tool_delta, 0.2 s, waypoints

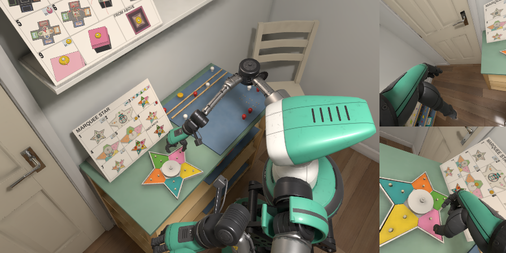R -67 1079 719, -1 100 0, -99 -1 -13, 32, tips 15 14 125, 15 79 126, 7 44 73, -10 39 64, -22 40 57. L -23 731 207, 0 100 0, 100 0 -4, 96, tips 15 12 123, 21 -106 124, 4 -106 125, -13 -107 122, -28 -104 102. Base. Camera 1158, 0 78 62, 100 0 0

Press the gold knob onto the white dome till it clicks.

R451480501501500500499t500500500i500500500m500500501r500500502l500500501 L500500500500500500500 B500500500
